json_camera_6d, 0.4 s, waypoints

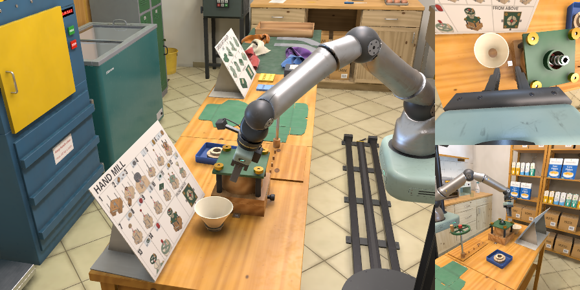R 53 81 1293, -24 71 67, 27 -61 74, 33. Base. Camera 851, -2 -89 -46
{"arm": {"position": [0.053, 0.081, 1.293], "rotation": [-0.931, -0.361, 0.045, 0.272, -0.610, 0.744], "gripper": 0.033}, "base": [0.000, 0.000, 0.000]}

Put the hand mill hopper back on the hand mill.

{"arm": {"position": [0.055, 0.130, 1.263], "rotation": [-0.881, 0.078, -0.466, -0.354, -0.762, 0.542], "gripper": 0.030}, "base": [0.000, 0.000, 0.000]}
